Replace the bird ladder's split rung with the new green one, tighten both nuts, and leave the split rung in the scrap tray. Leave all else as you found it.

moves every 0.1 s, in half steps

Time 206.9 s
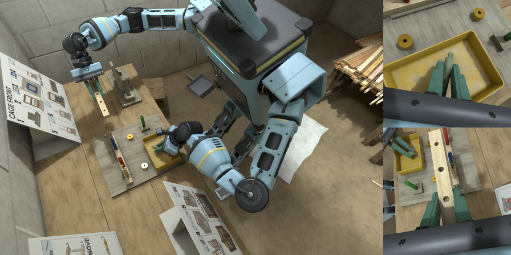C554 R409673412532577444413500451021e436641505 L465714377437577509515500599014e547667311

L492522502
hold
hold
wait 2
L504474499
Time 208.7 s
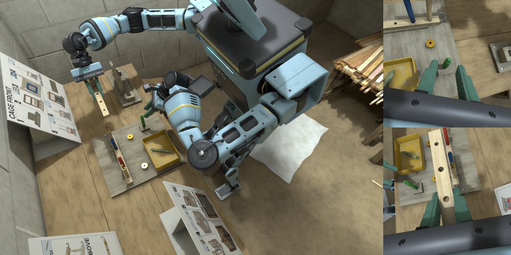C554 R409673412532577444413500451021e436641505 L451691408436577494491500600032e512661340

hold
hold
hold
L494512499
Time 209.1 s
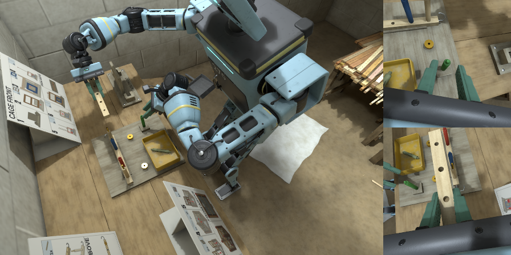C554 R409673412532577444413500451021e436641505 L451692409436576494490500600032e512662340

L487524499
L484534499
L482538500
L484536499
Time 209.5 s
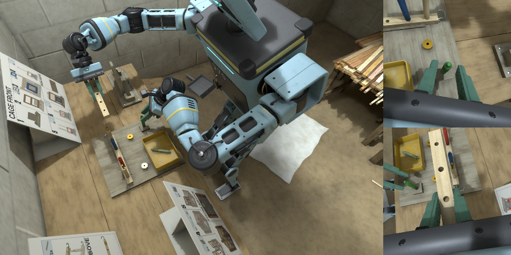C554 R409673412532577444413500451021e436641505 L448699408436576494490500600032e513665341

L486530501
L492516500
hold
L500500500
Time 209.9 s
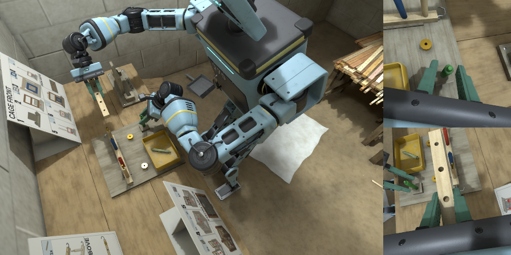C554 R409673412532577444413500451021e436641505 L446703408436576494491500600032e513666342

L500500500500500500468
hold
hold
hold
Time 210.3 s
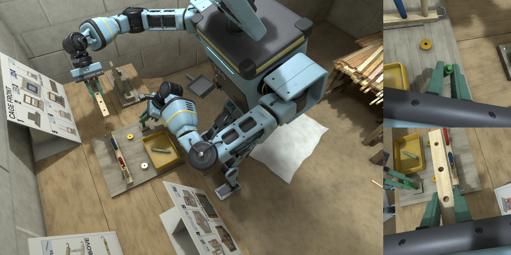C554 R409673412532577444413500451021e436641505 L446703408436576494491500600013e513667342

L500498500
L500488500
L500474500
L496452493500498500500e489470494
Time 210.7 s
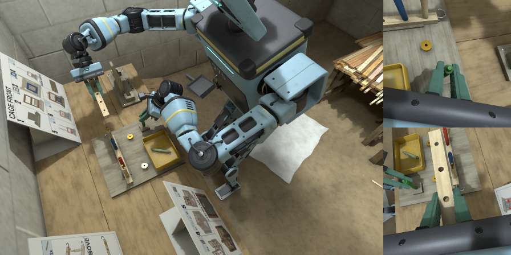C554 R409673412532577444413500451021e436641505 L446700408436576494491500600012e513665342

L492438479500496500500
L481454447500488500500
L468486417500480498500
L461504402500478500500
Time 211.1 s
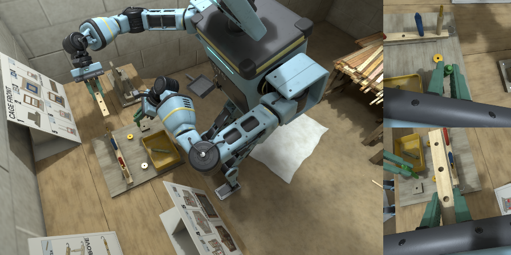C554 R409673412532577444413500451021e436641505 L442692398437577488482500598012e513660337

L459506400500478500500
L461506402500476500500
L462506404500478500500
L462512418500482502500
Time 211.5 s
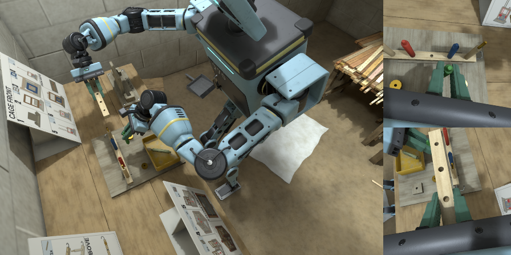C554 R409673412532577444413500451021e436641505 L433693376440577478466500594012e517659331

L464516436500488502500
L469520461498494500500
L478518482
L489512494
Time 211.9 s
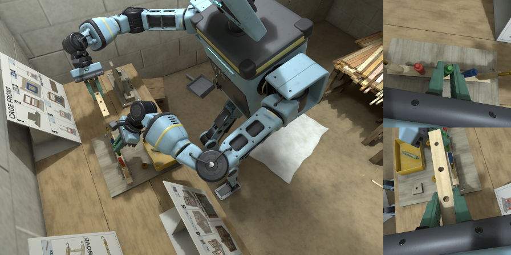C554 R409673412532577444413500451021e436641505 L427697366441577474460500592012e517660330

hold
hold
L500506502
L498514502
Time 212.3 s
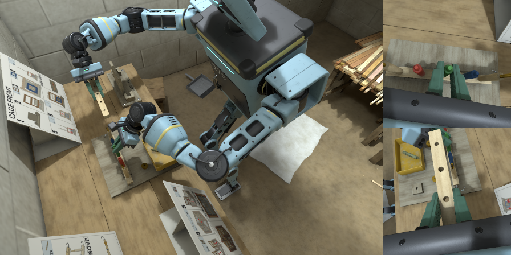C554 R409673412532577444413500451021e436641505 L426698366441576474460500592012e517660331

L498518502e500502502
L498518500
L500516498
L500516500
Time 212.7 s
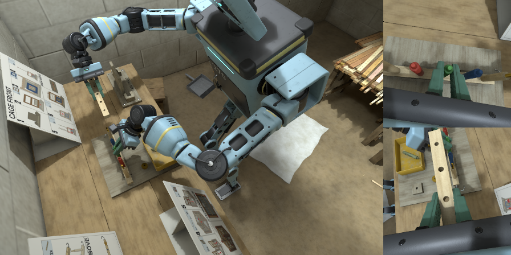C554 R409673412532577444413500451021e436641505 L426701366441576474460501592012e517661331

L500514500502500500500
hold
L500502500
hold
L500502500500500500518
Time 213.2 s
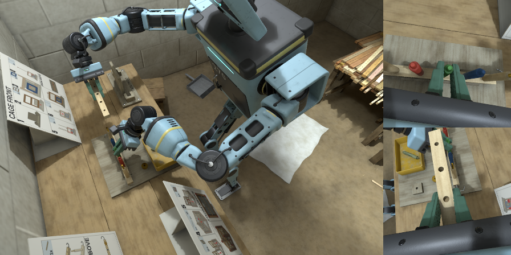C554 R409673412532577444413500451021e436641505 L426703366441576474460500592012e518661331

hold
hold
hold
L502496502
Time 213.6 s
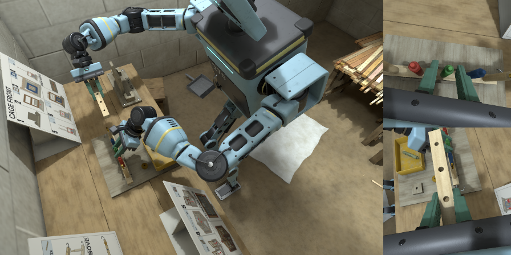C554 R409673412532577444413500451021e436641505 L426703366441576474460500592030e518662331

L511480506
R503500495 L522460510
R512506471 L535446513
R523512444 L550438514500500502512
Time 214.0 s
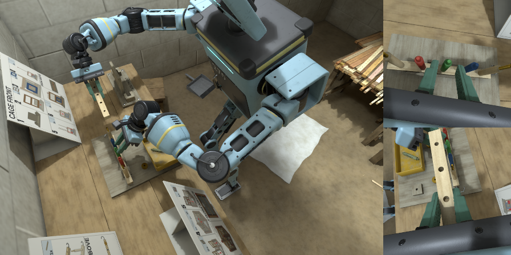C554 R410673409532576444413500451021e436641504 L431696368441576475460500592030e518659329

R534518417 L572446514499500504500
R541520404 L593460513497500505500
R544522399 L601468514497498505500e528490468
R544520397 L601470514497498507500e521466465
